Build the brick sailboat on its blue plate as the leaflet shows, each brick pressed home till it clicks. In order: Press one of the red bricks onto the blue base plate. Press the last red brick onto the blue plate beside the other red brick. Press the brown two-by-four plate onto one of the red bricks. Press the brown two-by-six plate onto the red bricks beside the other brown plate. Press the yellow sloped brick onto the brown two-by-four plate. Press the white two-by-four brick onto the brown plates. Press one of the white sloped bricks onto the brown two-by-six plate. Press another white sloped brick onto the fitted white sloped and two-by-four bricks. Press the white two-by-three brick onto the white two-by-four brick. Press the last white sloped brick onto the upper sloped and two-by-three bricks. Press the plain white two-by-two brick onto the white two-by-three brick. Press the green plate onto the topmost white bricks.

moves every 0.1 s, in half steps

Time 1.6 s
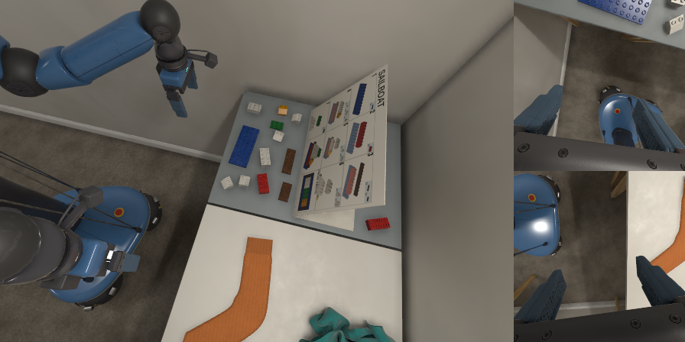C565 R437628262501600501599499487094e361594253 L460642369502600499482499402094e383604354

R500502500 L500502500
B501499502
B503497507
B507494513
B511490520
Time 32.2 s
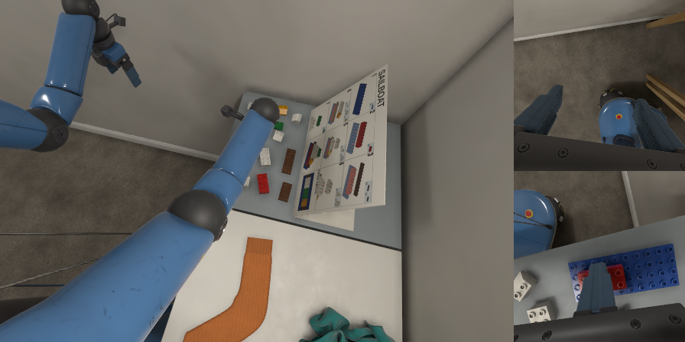C565 R495680354470595511530499595000e483605278 L401661407502600502584499446094e387623331

R500508500500500500500 L509508505500502500460
R500496500 L532520490507506495460
R501486498502502501540 L554532464514512489460
R504466480504506508540 L575536439521518484500
R511452455506510515540 L586536423525522479468
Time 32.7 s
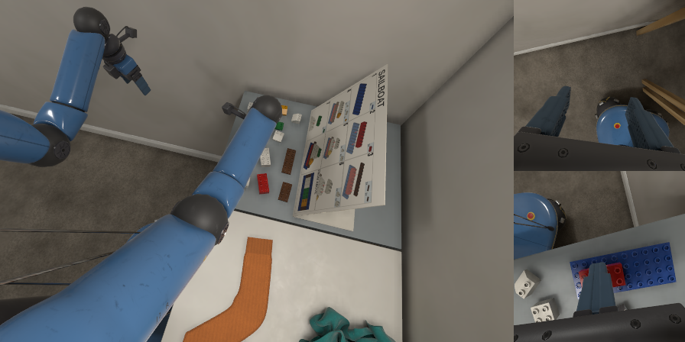C565 R496677353467594512532499595000e482609274 L412667401510599510579498439067e387627319

R520462421511520527540 L590530411527524476500
R530480396515528538540 L589520402527524473500
R536488382519532543535 L580504395524522470500
R537488381522532543500 L569490389522520469500
R534488388524530540500 L557474384522518466500
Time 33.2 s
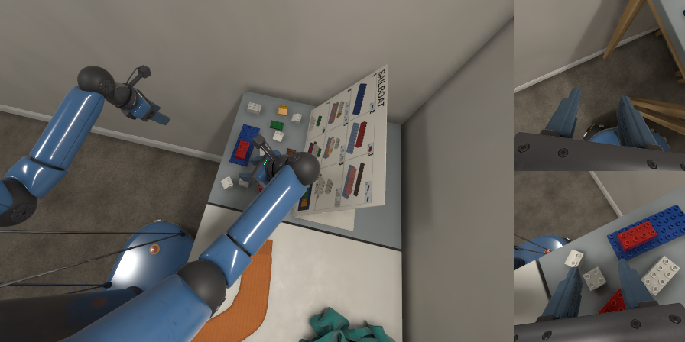C565 R504669326445575537555499584049e481623246 L434670373538588528564497423049e376629286

R530488399524528534500 L546460383520518465500
R524490419520522526500 L533444386518516465500
R518494443515514520500 L524434391515514466500
R511498470508508509500 L514428400512512466500
R503504490 L505428414509510469500
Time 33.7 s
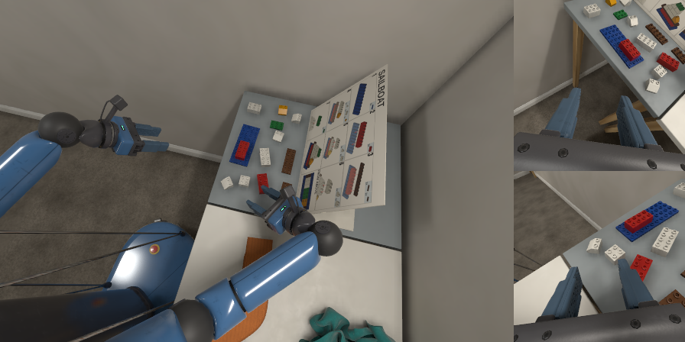C565 R509666307440555558569500572049e476627232 L442653343567567533551492414049e352617262

R500504500500500500500 L500438436507506475500
L498452455504504483500
L499476476502502491500
R500502500 L501494493501502496500
hold
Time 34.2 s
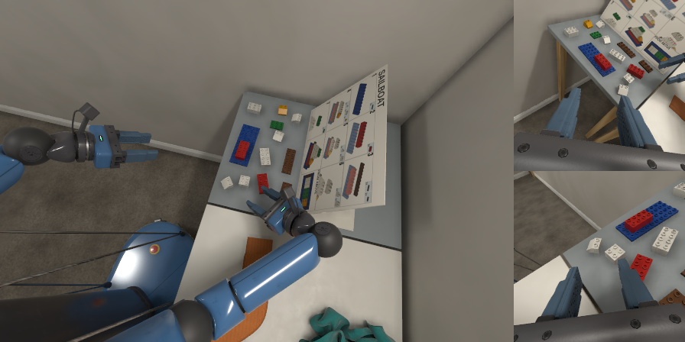C565 R509667307440555558569500572049e476627232 L442642332576556533547488412049e340609257

L502504501500500500500
hold
hold
hold
hold
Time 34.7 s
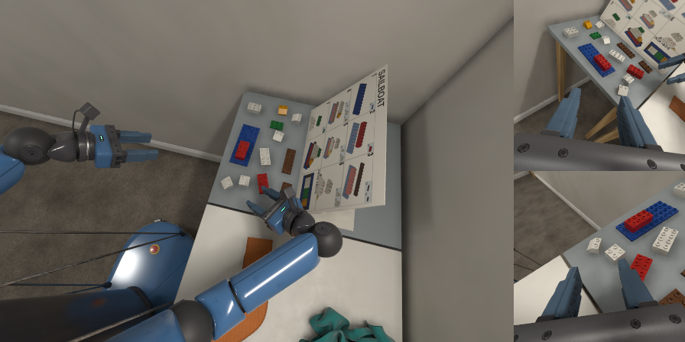C565 R509667307440555558569500572049e476627232 L442642332576556533547488412049e340609257

L500504500
hold
hold
hold
B501502499
B503508492
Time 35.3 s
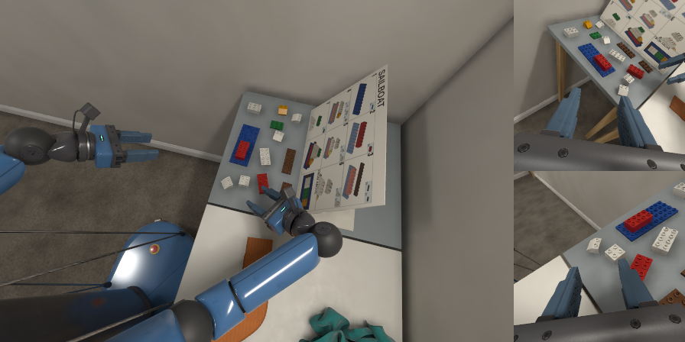C565 R510666307440555558569500572049e476627232 L442643333576556533546488412049e340609257

B507517483
B510527473
B514535465
B517542458
B520548452
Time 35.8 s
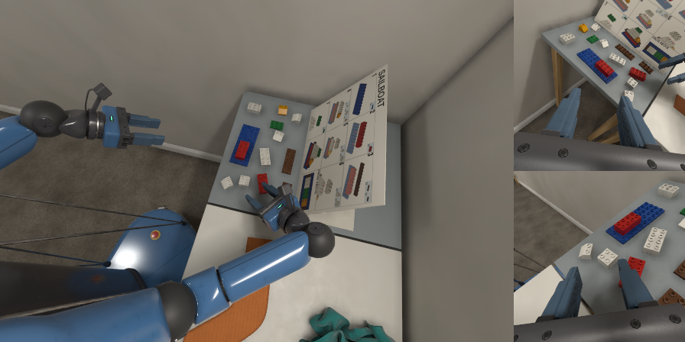C565 R509666311448555565578500563049e468627240 L445643345580556523535488407049e336609280

L502504501 B522554446
B524557441
B525560438
B526562436
B526562436
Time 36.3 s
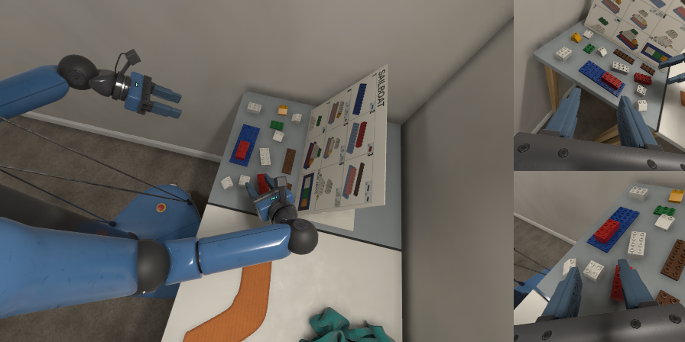C565 R510666319464555576590500543049e454627259 L456643367583556504512488401049e334609328

B526561437
B525559439
B524556443
B521551447
B518545453
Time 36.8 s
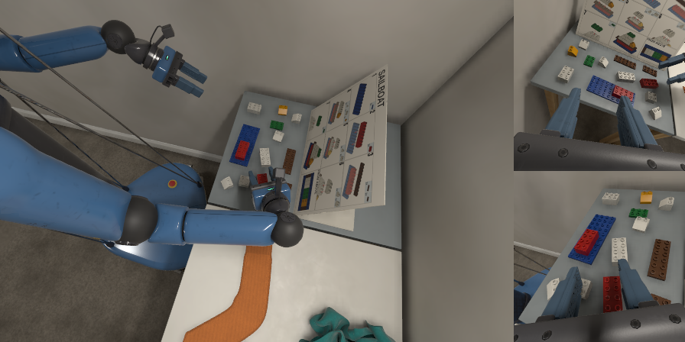C565 R513667326482555582598500522049e445627280 L471643385582556485490488401049e343609374

B515539460
B512532468
B509523477
B505514486
B502506494
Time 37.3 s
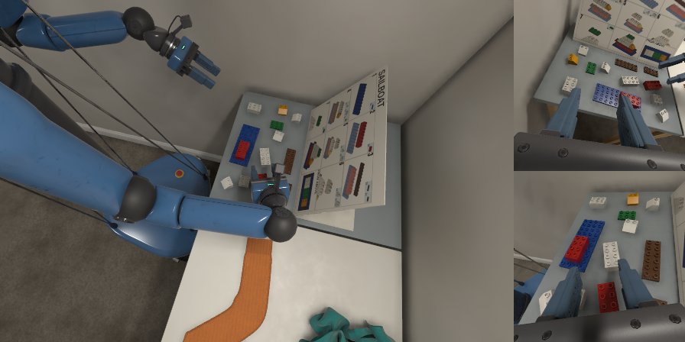C565 R515667329489555583599500513049e442627291 L478643391580556478481488403049e352609396

hold
hold
hold
hold
hold
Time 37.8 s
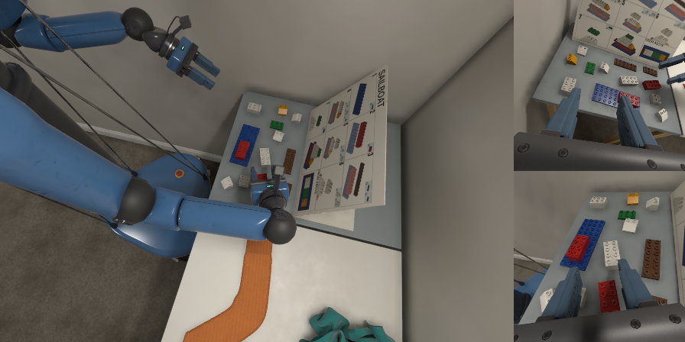C565 R515667328490555583599500513049e442627291 L478643391580556478481488403049e352609396

hold
hold
hold
R502524494
R506544489
